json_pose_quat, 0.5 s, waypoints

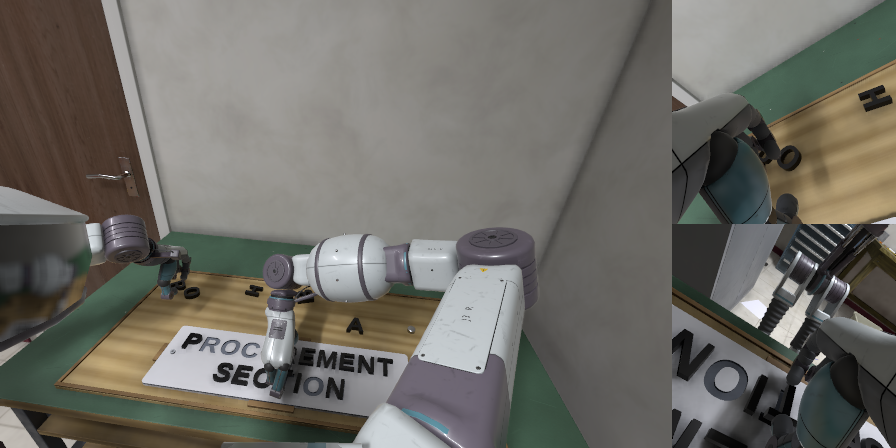R 502 -119 32, 0 0 -100, -99 15 0, 24, tips 24 28 133, 25 88 135, 9 55 79. L 723 205 116, 0 0 -100, -100 -1 0, 28, tips 24 -24 134, 25 -92 135, 9 -54 93. Base. Camera 28 -204 689, 89 -4 -46, -2 -100 5
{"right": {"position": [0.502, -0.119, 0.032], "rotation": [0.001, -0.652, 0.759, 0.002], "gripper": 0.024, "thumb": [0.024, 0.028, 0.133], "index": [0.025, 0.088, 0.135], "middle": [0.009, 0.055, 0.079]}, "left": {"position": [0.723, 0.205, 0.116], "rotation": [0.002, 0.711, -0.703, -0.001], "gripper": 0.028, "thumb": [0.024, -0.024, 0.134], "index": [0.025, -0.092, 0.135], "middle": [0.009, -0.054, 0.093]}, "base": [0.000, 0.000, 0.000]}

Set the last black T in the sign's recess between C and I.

{"right": {"position": [0.504, -0.121, 0.023], "rotation": [0.003, -0.650, 0.760, 0.001], "gripper": 0.008, "thumb": [0.025, 0.033, 0.132], "index": [0.026, 0.083, 0.133], "middle": [0.009, 0.056, 0.079]}, "left": {"gripper": 0.029, "index": [0.024, -0.091, 0.135]}, "base": [0.000, -0.001, 0.000]}
